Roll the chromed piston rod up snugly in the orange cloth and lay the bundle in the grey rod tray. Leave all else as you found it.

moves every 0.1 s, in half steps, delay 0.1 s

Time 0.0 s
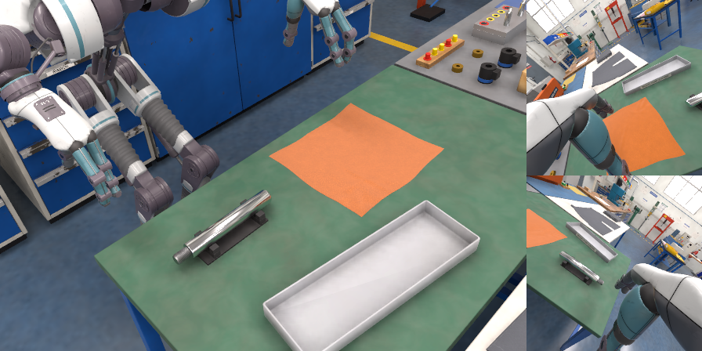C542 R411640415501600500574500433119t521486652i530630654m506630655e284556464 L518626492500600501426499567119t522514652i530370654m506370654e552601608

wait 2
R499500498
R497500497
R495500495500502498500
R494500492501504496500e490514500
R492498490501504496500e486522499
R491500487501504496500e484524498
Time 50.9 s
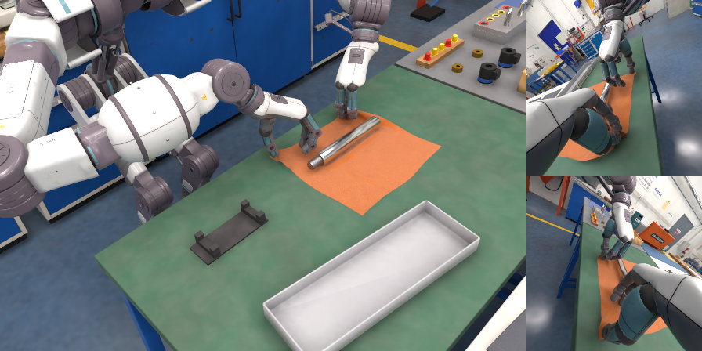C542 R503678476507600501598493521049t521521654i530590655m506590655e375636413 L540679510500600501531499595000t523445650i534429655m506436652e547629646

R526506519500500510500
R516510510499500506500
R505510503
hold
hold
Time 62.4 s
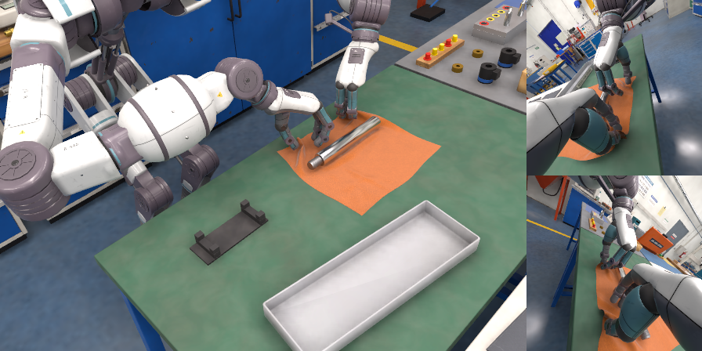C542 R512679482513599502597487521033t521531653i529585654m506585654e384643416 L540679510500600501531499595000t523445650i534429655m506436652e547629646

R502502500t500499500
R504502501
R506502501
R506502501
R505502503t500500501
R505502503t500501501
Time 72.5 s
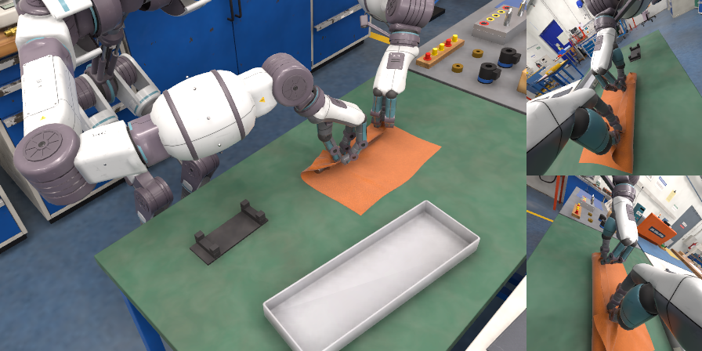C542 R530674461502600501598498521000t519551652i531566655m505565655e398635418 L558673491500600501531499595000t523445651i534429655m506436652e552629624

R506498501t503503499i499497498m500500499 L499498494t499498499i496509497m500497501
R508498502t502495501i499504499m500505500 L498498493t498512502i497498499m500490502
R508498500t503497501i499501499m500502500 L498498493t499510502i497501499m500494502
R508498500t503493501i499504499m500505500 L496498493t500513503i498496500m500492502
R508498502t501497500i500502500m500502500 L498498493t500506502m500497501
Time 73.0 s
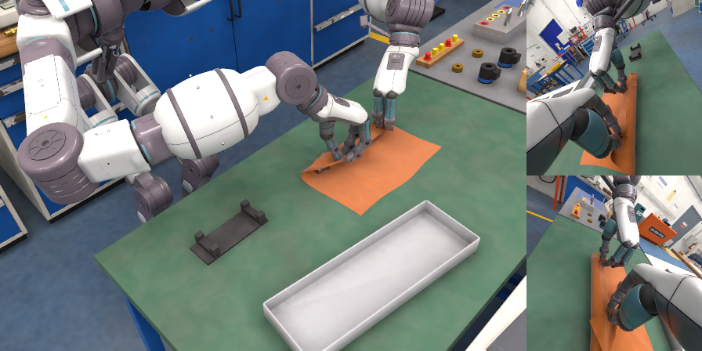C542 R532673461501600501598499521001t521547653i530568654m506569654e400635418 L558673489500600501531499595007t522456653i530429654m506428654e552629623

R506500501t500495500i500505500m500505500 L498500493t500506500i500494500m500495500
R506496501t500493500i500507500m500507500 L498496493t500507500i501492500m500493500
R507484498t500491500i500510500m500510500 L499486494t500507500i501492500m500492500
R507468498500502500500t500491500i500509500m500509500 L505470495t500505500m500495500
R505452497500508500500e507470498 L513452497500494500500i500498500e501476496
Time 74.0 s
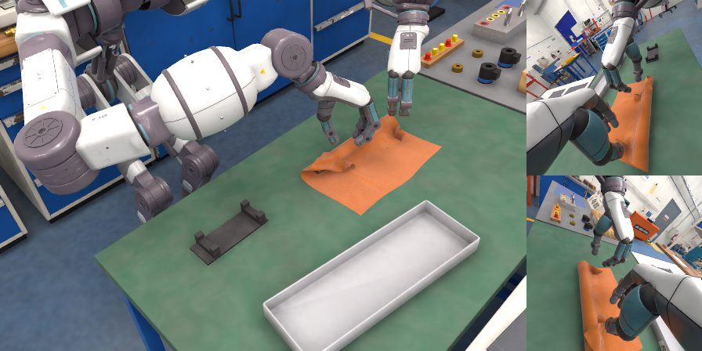C542 R533663462505600500600495499036t521530653i530586654m506586654e401629418 L567661491500600500511500599040t521472653i530412654m506412654e552623626

R487504518499538496500t500489500i500511500m500511500 L549498527496464499500t500511500i500489500m500489500
R487504518499538496500t500490500i500510500m500510500e508498502 L549498527496464499500t500508500
R487502518499538494500m500506500 L549498528496464499500
R489502518498536493500 L549498528498464500500e494488532
R490500516498534493500 L545498526498466500500
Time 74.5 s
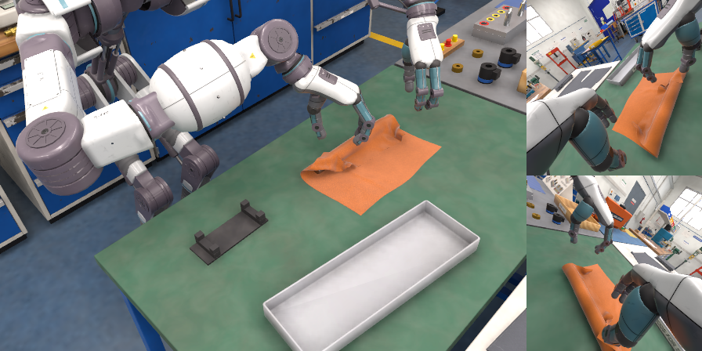C542 R530663467509600497594491466061t521517653i530599655m506599654e402630418 L579661497500600497479503598061t521483653i530401654m506401655e550622634

R490502514497532495500 L538498520498470500500
R493502511499524498500 L529498515499478498500
R496502507500516500500 L520498511499486498500
R497500505500508500500 L511500507498492500500
hold
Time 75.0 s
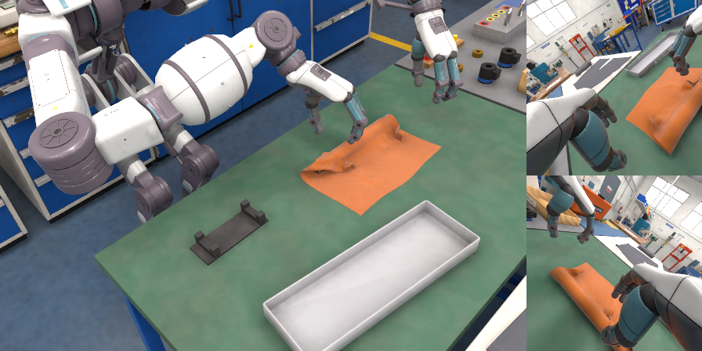C542 R528664469511599495586488450062t521517653i530599655m506599654e406631420 L586660501501600496463504593062t521483653i530401654m506401655e550621637

R500500500 L500500500
hold
hold
Rt506502501i500505500m500501500
Rt536519499i502523498m500515503
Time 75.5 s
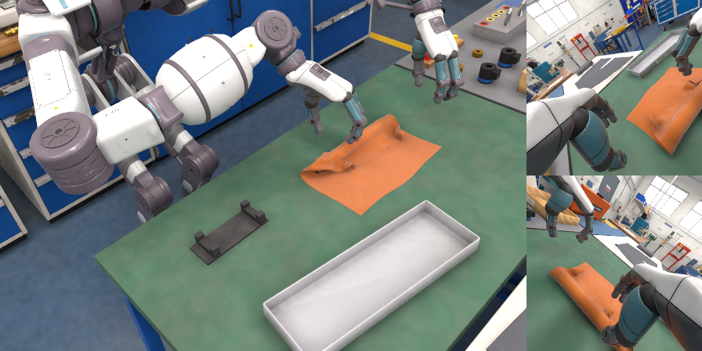C542 R528664469510599495585488449062t522517653i530600655m506599654e406631420 L586660501501600496462504592062t521483653i530401654m506401655e550621638

Rt562548484i504551487m500547499
Rt561573462i506560475m500571484
Rt527584446i505548473m500568472
Rt492568452i503524482m501543474
Rt481539473i502511490m501517487
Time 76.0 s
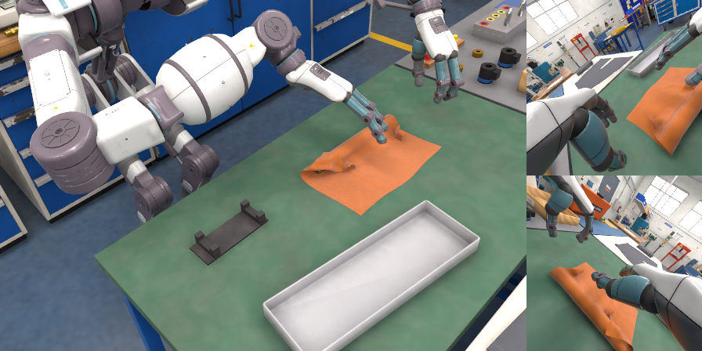C542 R528664469510599494585488449045t590611602i536670627m506683633e406631420 L586660501501600496462504592062t521483653i530401654m506401655e550621638

Rt484517489i501508492m500506493
Rt491505498
R500506500496500499500t495502499m500502497
R498512501493502496500e500498500
R495522503487504493500
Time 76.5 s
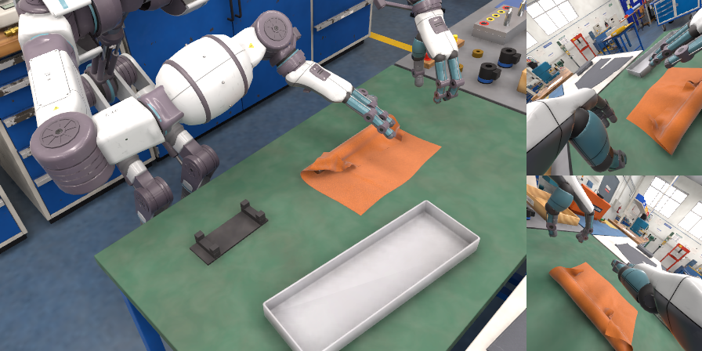C542 R528665469511599492585486449035t572628592i537677620m506689626e406631420 L586660501501600496462504592062t521483653i530401654m506401655e550621638

R491532502480506489500
R489546501475506486500
R489552501469508482500
R491554504469508482500e508532508
R490554506469508482500e514530512
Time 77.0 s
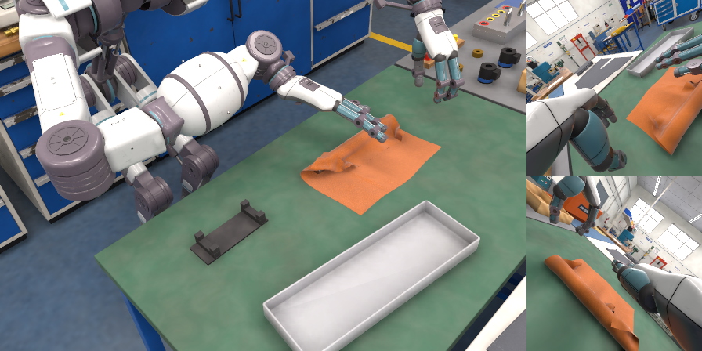C542 R526675468522593470579465450035t572628592i537678620m506689626e407638421 L586661501501600496462504592062t521483653i530401654m506401655e550621638

R491552504473508485500e512532511
R493556502478506488500e511536513
R496554501487504493500e506532510
R498548500e502524507
R500532500498500500500
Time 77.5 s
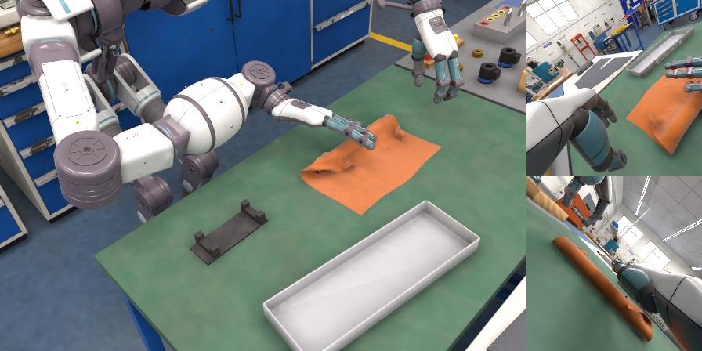C542 R525688468529585455573451453035t572628592i537678620m506689626e409645424 L586661501501600496462504592062t521483653i530401654m506401655e550621638

R500516500
hold
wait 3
R500502500
R505506495
R511508488
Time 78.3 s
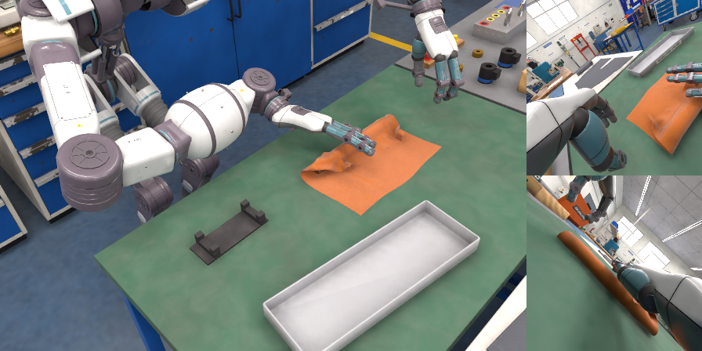C542 R525690468529585455573450453035t572628592i537678620m506689626e408646424 L586660501501600496462504592062t521483653i530401654m506401655e550621638

R520510478
R528508470
R537508460
R542506455
R545506451
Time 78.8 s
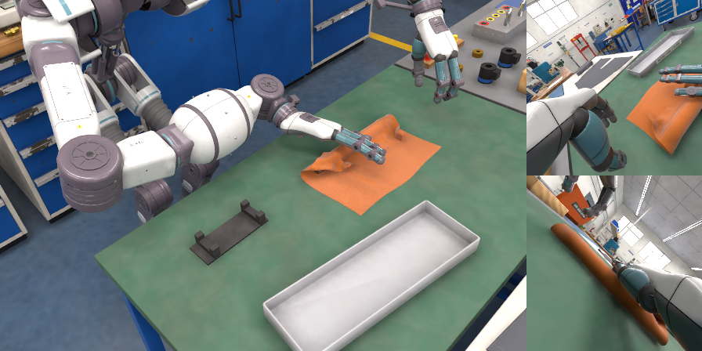C542 R531692462528585455573451453035t572628592i537678620m506689626e408647424 L586660501501600496462504592062t521483653i530401654m506401655e550621638

R545504451
R545506449
R545506449t503499500
R545504449t501500500
R545504449498500500500t500501500
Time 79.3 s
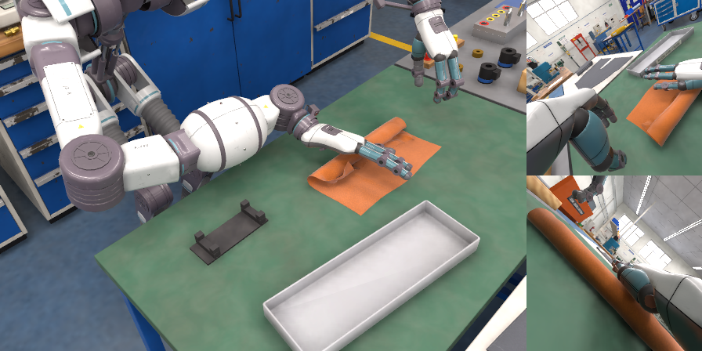C542 R543693449528585456573451453035t573628592i537678620m506689626e410648425 L586660501501600496462504592062t521483653i530401654m506401655e550621638

R545504451t499501500
R542504455
R534504463
R524502471t501499500
R514502483t499500500
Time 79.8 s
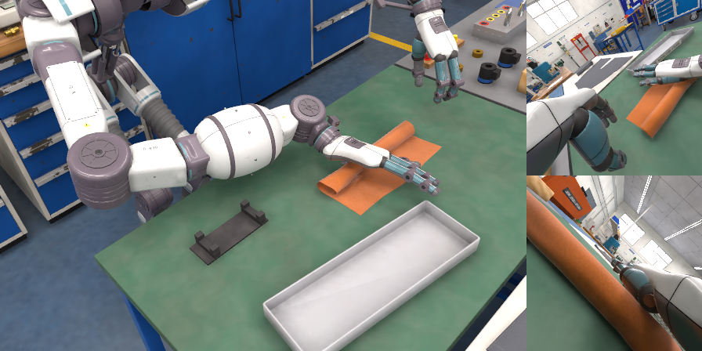C542 R553694438528585456573451452035t573628592i537678620m506689626e414648427 L586660501501600496462504592062t521483653i530401654m506401655e550621638

hold
R502500500
hold
hold
R500488500
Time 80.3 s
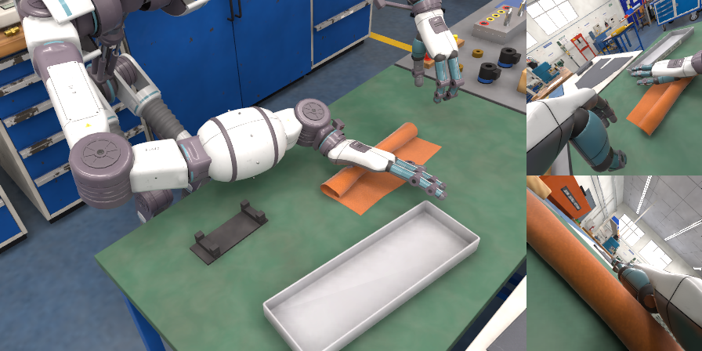C542 R554694436528585455573451453035t573628591i537678620m506689626e414648427 L586660501501600496462504592062t521483653i530401654m506401655e550621638

R500472502
R488458514
R474456531e492480490
R453470550e486488490
R439486565e482498491
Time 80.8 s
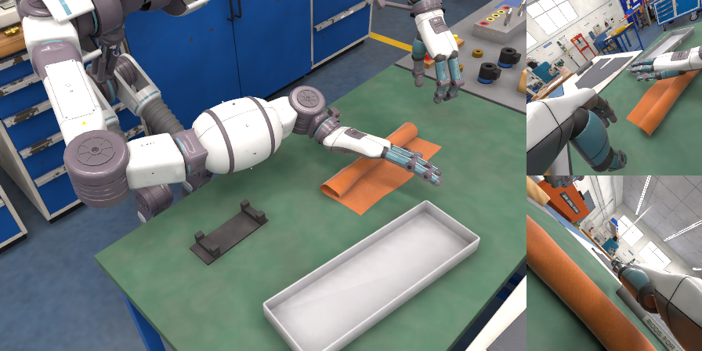C542 R551686440529585455573450453035t573628591i537678620m506689626e413646426 L586661501501600496462504592062t521483653i530401654m506401655e550622638

R433500572e483510496
R438504569498500501500e486512497
R449514555e492514500
R464526538e495516503
R483532518e497518503
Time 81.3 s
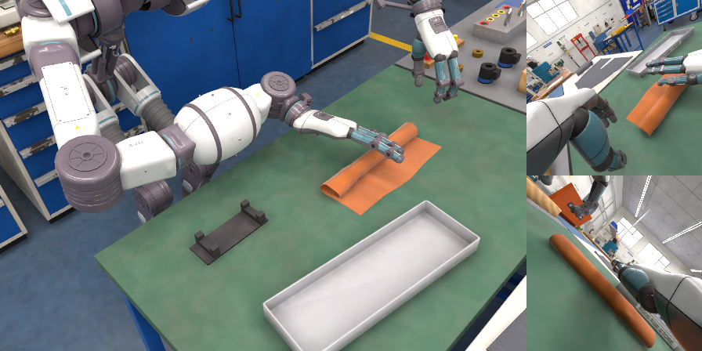C542 R536686456529584454573449454035t573628591i537678620m506689626e408647424 L586660501501600496462504592062t521483653i530401654m506401655e550622638

R494532507e499516504
R500522500
R500510500
hold
hold
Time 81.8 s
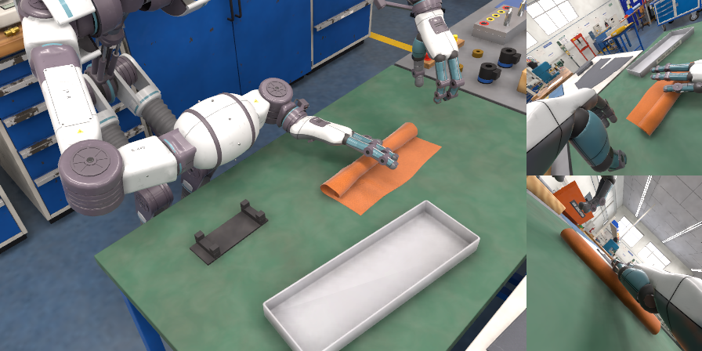C542 R535692458529584454573450454035t573628591i537678620m506689626e408651425 L586660501501600496462504592062t521483653i530401654m506401655e550622638

hold
R500502498
R503506497
R503510497
R502510499
R500508498
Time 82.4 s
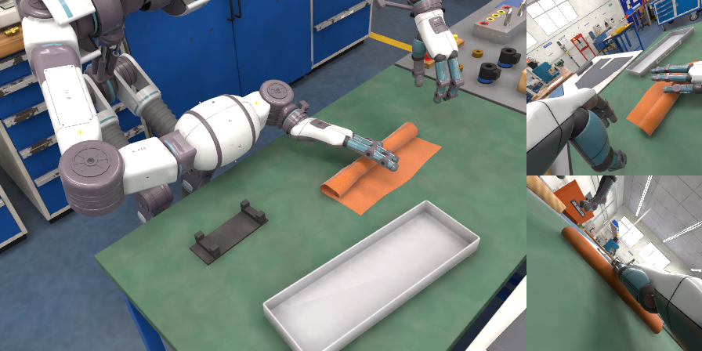C542 R535693457528584454573450454035t572628591i537678620m506689626e408652425 L586660501501600496462504592062t521483653i530401654m506401655e550622638

R500508500
R500506500t499500501
hold
hold
Rt501499502
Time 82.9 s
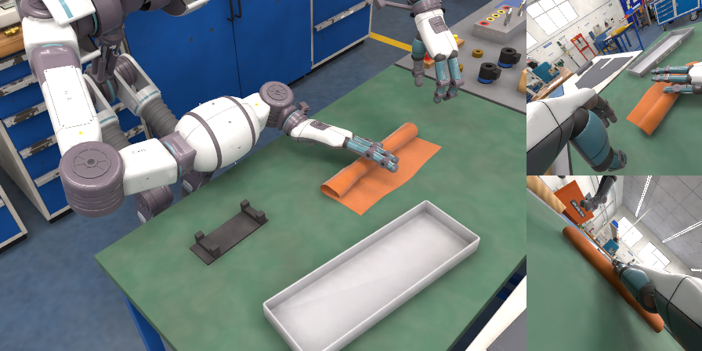C542 R535693457529584454573450454034t571629591i537678620m506689626e408652425 L586660501501600496462504592062t521483653i530401654m506401655e550622638

R501504496
R509506490
R517506482t502498502
R526506471
R532506463
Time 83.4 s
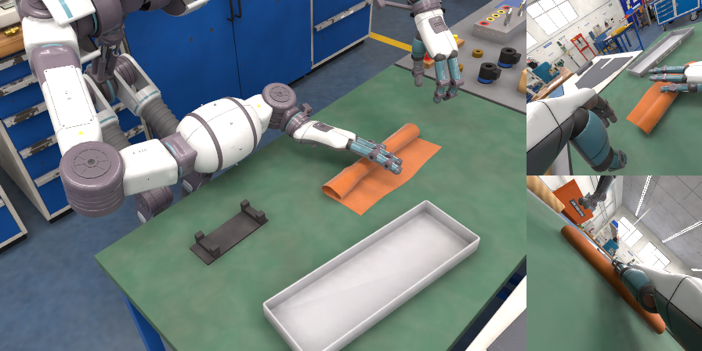C542 R538693454529584454573450454034t572628591i537678620m506689626e408652426 L586660501501600496462504592062t521483653i530401654m506401655e550622638

R540506456
R543508453
R545508451
R545506451
R543506451t501498502
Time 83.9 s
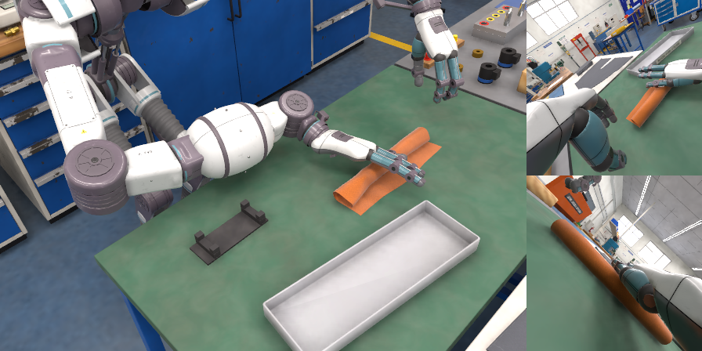C542 R548693443529584455573450453035t573628592i537678620m506689626e411652427 L586660501501600496462504592062t521483653i530401654m506401655e550622638

R543506451
R543506451t501499501
R545508451
R545508451t501500500 L502502499
R545506451t500500499
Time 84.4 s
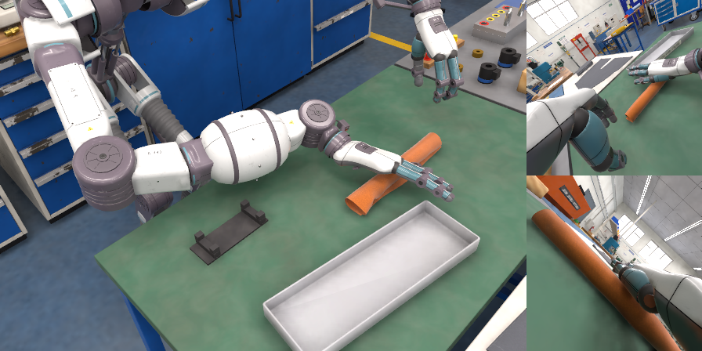C542 R559693431529585456573451453036t573627593i537678620m506689626e415651429 L586660501501600496462504592062t521483653i530401654m506401655e550622638

R540506454t500501499
R537506458
R531506466
R523504475
R512504486t499501499
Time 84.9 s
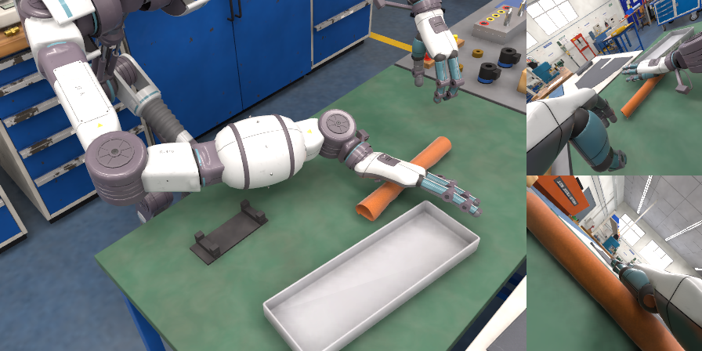C542 R567693422528585455573451453035t573627592i537678620m506689626e420651431 L586660501501600496462504592062t521483653i530401654m506401655e550622638

hold
hold
hold
R500502500t499500500
R500490500
R500474500e501482494
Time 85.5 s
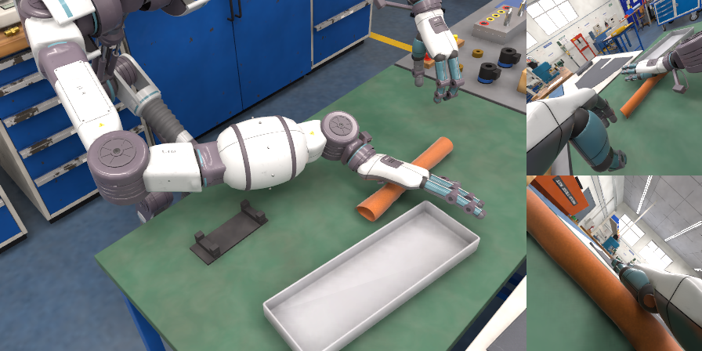C542 R567693421529585455573450453034t572628591i537678620m506689626e420651431 L586660501501600496462504592062t521483653i530401654m506401655e550622638

R500456500e502472492
R500446502500500502500e500468492
R494442509505500503500e499466489
R488444516511498507500 L499500498
R477454525519498513500 L497502487
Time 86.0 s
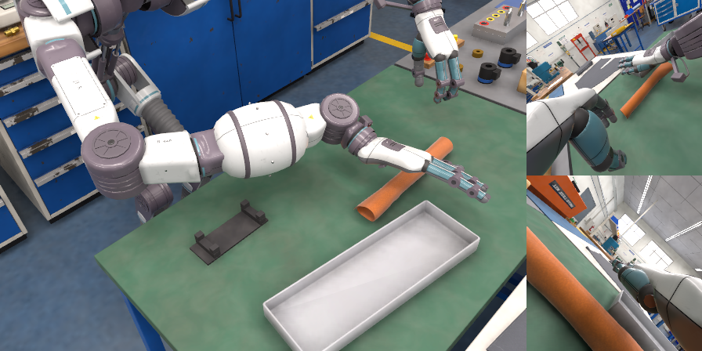C542 R566680423527586457574453452035t572628591i537678620m506689626e420643429 L586661501501600496462504592062t521483653i530401654m506401655e550622638

R471460532527498517500 L493502471502498500500
R466466537531498518500 L486506449502496500500
R466466539530498520500 L480508429501494502500
R465468541532498520500e498466493 L474512411501492502500e512498417
R467466541532496520500 L473512403503492503500e510496408
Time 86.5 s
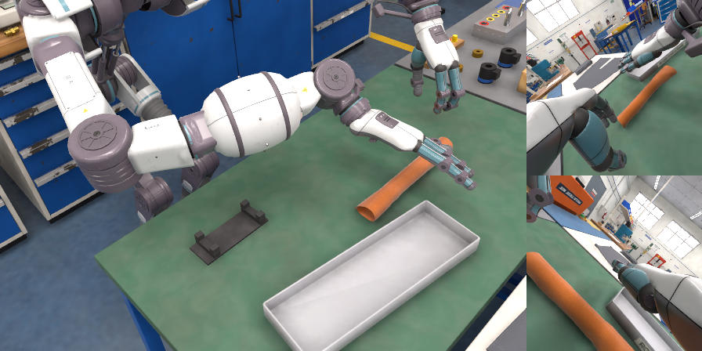C542 R558671433514597480581477446035t572628591i537678620m506689626e419636426 L583662487499600497458502591062t521483653i530401654m506401655e552622625

R470468538531496518500 L474510405501492502500e507496411
R471474534527498517500 L477510416501492502500
R479480526521500514500 L484508438
R487484518514500510500 L488504458500496500500
R494494509 L495502480
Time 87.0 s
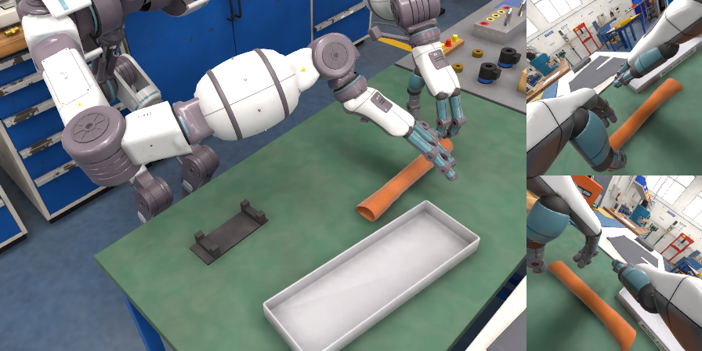C542 R551665442503600500583498445035t572628591i537678620m506689626e419632426 L578664469498600499453500589062t521483653i530401654m506401655e553622607

R497496503503500503500
hold
R500500500
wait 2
Rt501500501
Rt513491506i499494507m500497503
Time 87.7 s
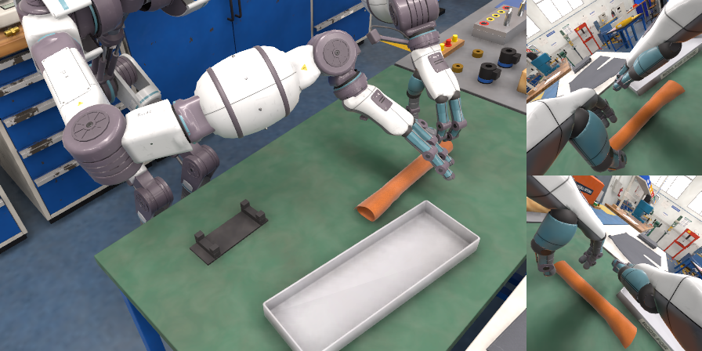C542 R551665443501600502583500445035t572628591i537678620m506689626e419632426 L577664468498600499453500588062t521483653i530401654m506401655e553622606

Rt527461525i497484516m500484514
Rt517425547i494465528m499466523
Rt477397555i494465524m499458522
Rt430395538i496476515m499464514
Rt437432517i498483508m500477507
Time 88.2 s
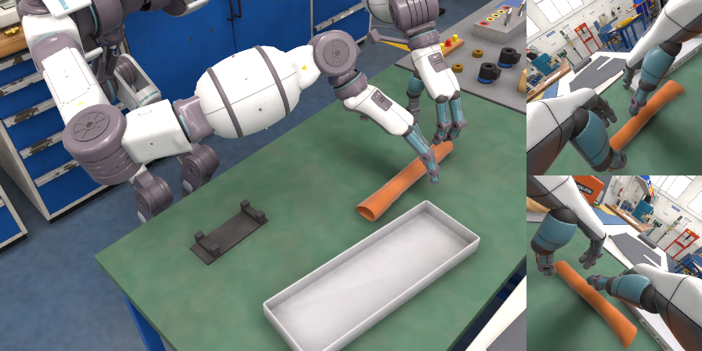C542 R551665443501600502583500445072t592559637i532647646m506657648e419632426 L577664468498600499453500588062t521483653i530401654m506401655e553622606

Rt457466500m500485502
Rt484486496
Rt491498499i500493502m500494500
R502502499t496504500i500491501m500494500 L500502500
R502504499t498510501i500489501m500492500 L502504499
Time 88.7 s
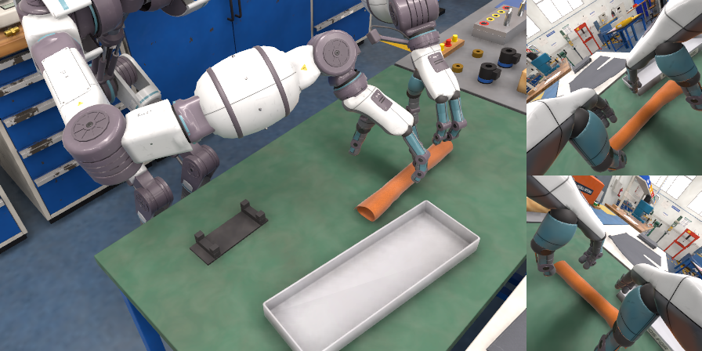C542 R551665442501600502583500445118t523489653i530627654m506629654e419632426 L577664468498600499453500588062t521483653i530401654m506401655e553622606

R503508497t499511500i500490500m500490500 L503508497
R505510495500498500500t499511500i500490500m500489500 L503510495
R506514491t499510500i500490500m500489500 L505514495500498500500
R508516492t500510500i500490500m500489500 L508516494
R508518492t500511500i500489500m500489500 L508520492
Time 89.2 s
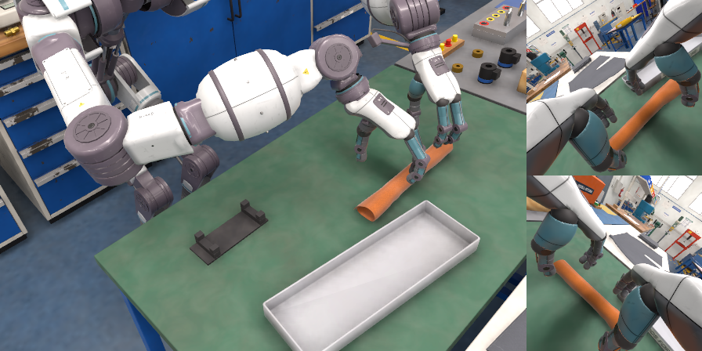C542 R552667441501600502584500446085t521506653i530609655m506613654e419633426 L578666467498600499452500588062t521483653i530401654m506401655e553624605

R508518492500498500500t500509500i500496500m500489500 L508520492500498500500
R509520490t500503500i500496500m500495500 L508520492
R509522490t500502500i500497500m500495500e500504502 L507520489
R509522490500498498500m500499500 L507522489
R509522490t501512499i500492499m500496499 L508522492500498500500
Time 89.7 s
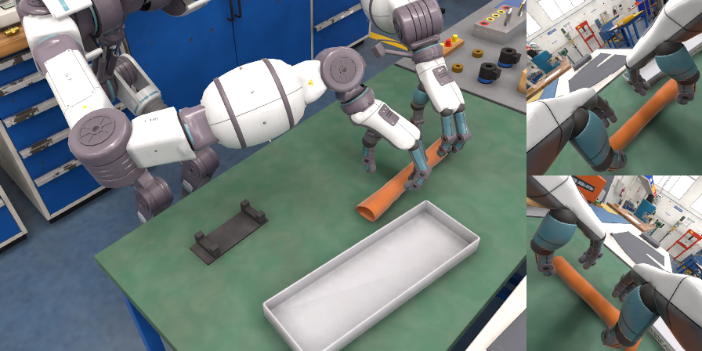C542 R554672439501600502584500446065t521515653i530600655m506601654e420635427 L580672465498600499452500588062t521483653i530401654m506401655e553626602

R507524489500498500500t500501500i500499500m500498500 L508522494
R508522492t500506500i500496500m500496500 L506520493
R508518494t500495500i500503500m500500501 L505518495
R505516495 L505516495
R503514497t500496500 L503514497
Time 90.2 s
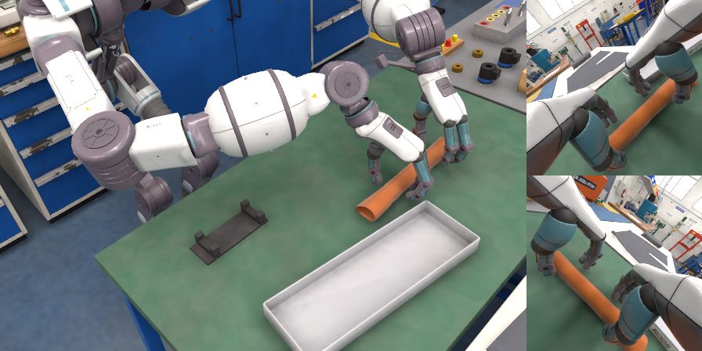C542 R556677437501600502585500448057t522520653i530597654m506598655e421637428 L582677463498600499451500587062t521483653i530401654m506401655e552628600

R500512498m500501500 L500512498e500498500
R500510500 L498510500
L500506500
hold
hold
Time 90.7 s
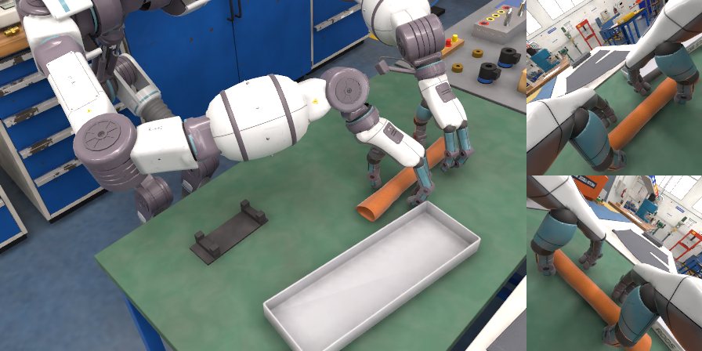C542 R556680437502600502585500447062t521517653i530599654m506599655e421639428 L582679463498600499451500587062t521483653i530401654m506401655e552628600

hold
R500504498 L500502500
R500508498 L500508500
R500512498m500501499 L500510498
R502510500 L500510498
R502508500 L500508500
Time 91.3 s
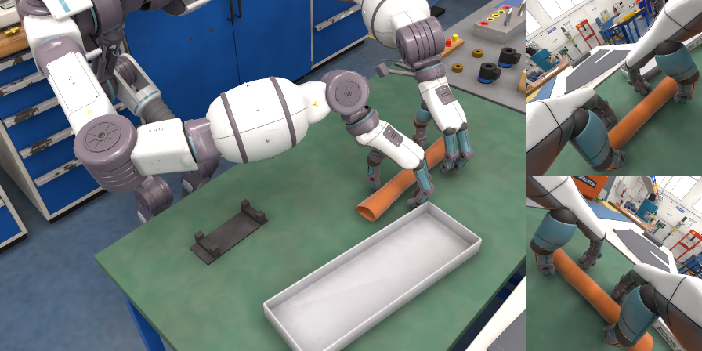C542 R556681436502600502585500447062t521516653i530599654m506599654e421639428 L582680463498600499451500587062t521483653i530401654m506401655e552629600

L500508500
R500506500 L500506500
Rm500500501
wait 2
R502506499500500502500
R502506499501500504500t500502500i500498500m500498500 L500504498502500500500t500497500i500502500m500502500
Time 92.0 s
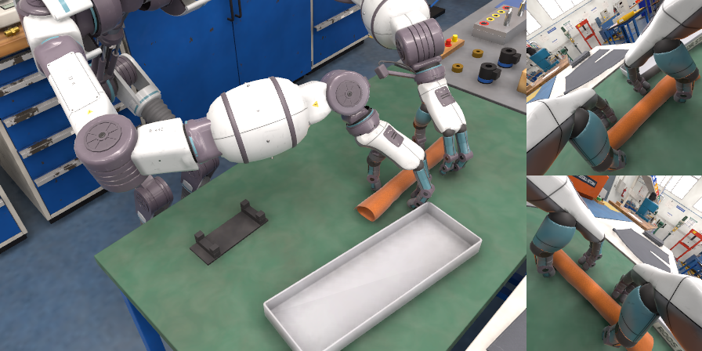C542 R556681436501600502585501447062t521517653i530599654m506600655e421639429 L582681463498600499451500587062t521483653i530401654m506401654e552629600

Rt500505500i500495500m500495500 Lt500494500i500505500m500505500
hold
R500506500502500500500t500505500i500495500m500495500 Lt500495500i500505500m500505500
Rt500504500i500495500m500495500 Lt500496500i500505500m500505500
Rt500504500m500495500 Lm500505500
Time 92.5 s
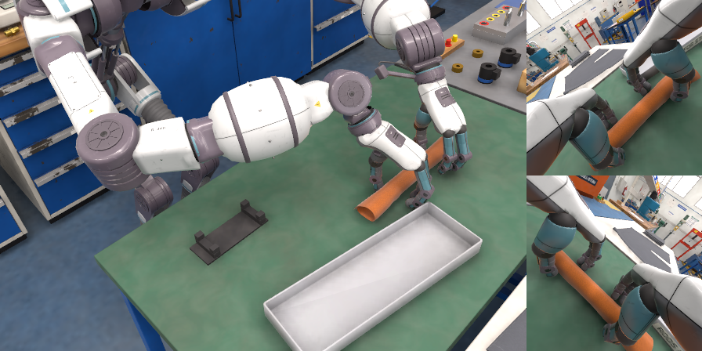C542 R557681436500600503585501447051t522522653i530594654m506594654e422639429 L582681463498600499451499587050t521477653i530407654m506407654e552629599

Rt500504500i500496500m500495500 Lt500496500i500504500m500505500
Rt500504500i500496500m500495500 Lt500496500i500504500m500505500
Rt500504500i500496500m500495500 Lt500495500i500504500m500505500
Rt500505500i500496500m500495500 Lt500495500i500504500m500505500
R500506500t500505500i500495500m500495500 Lt500494500i500504500m500505500
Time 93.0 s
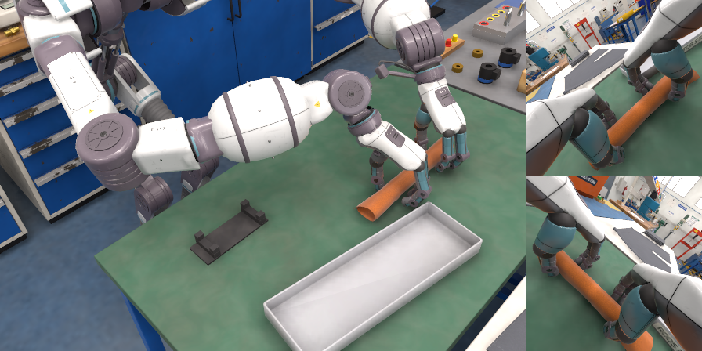C542 R557681436500600503585502447041t522526654i530590654m506586654e422639429 L582681463497600500451499587039t521474654i530414654m506414654e552629599

Rt500505500m500495500 Lt500494499i500504500m500505500
Rt500506500i500495500m500495500 Lt500494499i500505500m500505500
R500506500i500495500m500495500 Lt500494500i500505500m500505500
Rt500507499i500495500m500495500 Lt500498500i500501500m500505500
Rt500503499i500495500m500495500 L502504500t500499500m500505500
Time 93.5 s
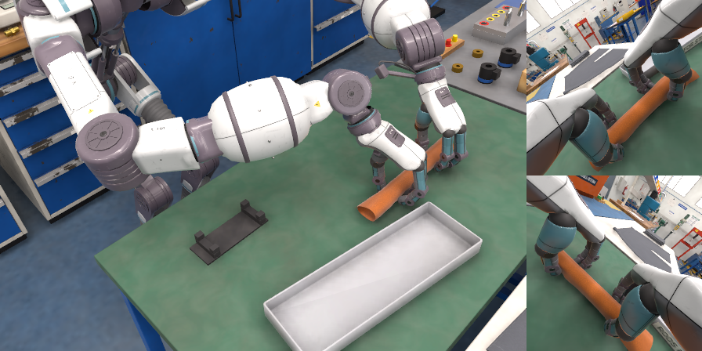C542 R556681436500600503585502448032t522529654i530585655m506580655e422639429 L582681463497600500451499587033t521471654i530415655m506421655e552629599

Ri500494500m500494500 Lm500506499
Ri500493499m500497499 Lm500507499
Rt499503499i500492499m500499499 Lt501491499i500505499m500503499
Ri500497499m500498499 Lt502478495i499513497m501506497
Rt500515497i500490497m500494498 Lt503466490i499520494m501510495
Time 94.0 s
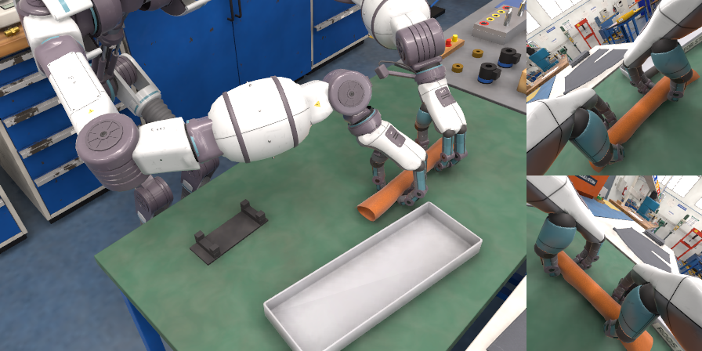C542 R557681436500600503585501447032t522527654i530582655m506578655e422639429 L582681463498600500451499587032t522472654i530416655m506422655e552629599

Rt502527493i500482494m500490496 Lt503463488i499523493m501512495
Rt503537489i500476492m501487495
hold
Rt502536489
Rm500488495 Lm500513495
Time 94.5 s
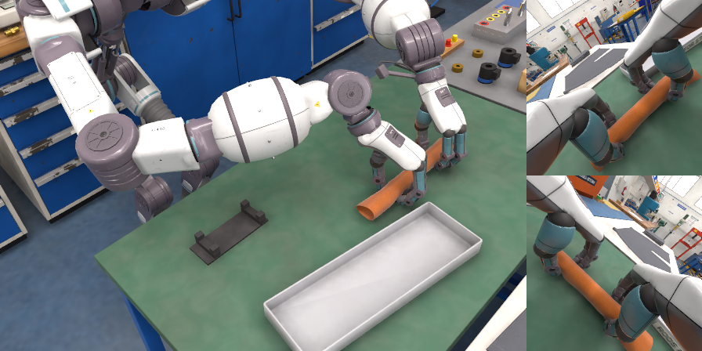C542 R557681436500600503585501447029t523529654i530581655m506576655e422639429 L582681463497600500451499587030t522470653i529417655m505422655e552629599

Lt502464488
Rm500487495
Lm501513495
hold
Ri499476492
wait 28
R500504502 L502502500
R500494500 L502492500
R500480500t502536488 L502476500
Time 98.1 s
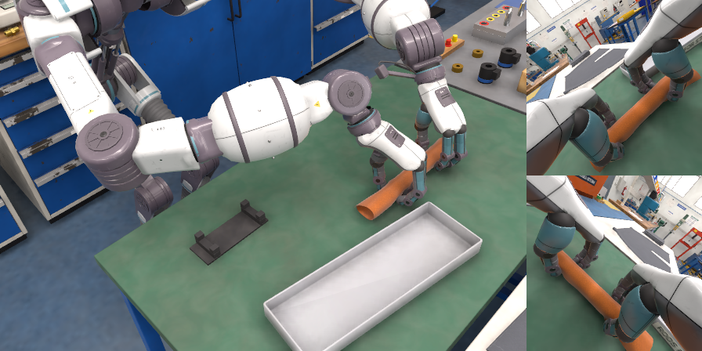C542 R556681436500600503585501447029t523529654i530581655m505576655e422639429 L582681463497600500451499587030t523470653i529417655m505422655e552629600

R500456500 L502452500
R498430501 L498430500
R493416496e503456495 L493416494e502464490
R487414485500500500500t501536489 L490414481e499462477
R478438457500504500500m501486495 L481438452500504502500i501523492e495472452
